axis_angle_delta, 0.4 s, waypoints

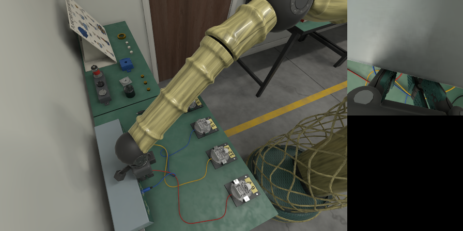R 933 103 63, 0 0 -100, 36 -93 0, 22. Camera 821 284 720, -1 -55 -84, -100 4 -2

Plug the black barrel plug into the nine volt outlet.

position: -0.2 -0.2 0.4; rotation: 0.26 0.87 0.42 0.1
